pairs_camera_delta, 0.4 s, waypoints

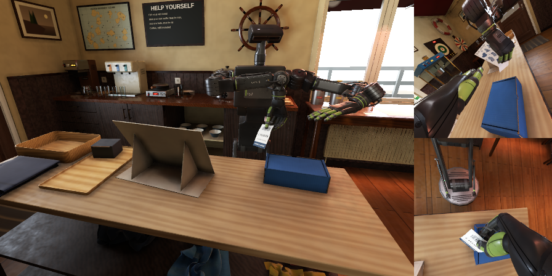R 285 -50 990, -49 87 -5, 65 40 64, 0, tips 15 40 124, 21 52 125, 4 50 124, -13 48 122, -27 49 109. L 505 -39 892, -33 90 29, 93 24 28, 30, tips 55 -104 74, 27 -144 97, 5 -154 102, -17 -145 97, -40 -123 85. Base. Camera 518, -1 -93 -36

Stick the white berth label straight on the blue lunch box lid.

R: position x=+1 y=+0 z=+0 thumb thumb_x=-1 thumb_y=+9 thumb_z=-3 index index_x=-1 index_y=-5 index_z=-2 middle middle_x=+0 middle_y=-5 middle_z=-3 ring ring_x=+0 ring_y=+0 ring_z=+0 little little_x=+0 little_y=+0 little_z=+0 | L: position x=+0 y=+0 z=+0 thumb thumb_x=+1 thumb_y=+0 thumb_z=+0 index index_x=+0 index_y=+0 index_z=+0 middle middle_x=+0 middle_y=+0 middle_z=+0 ring ring_x=+0 ring_y=+1 ring_z=+0 little little_x=+0 little_y=+0 little_z=+0 | base forward=+16 left=+83 turn_left=-2.1
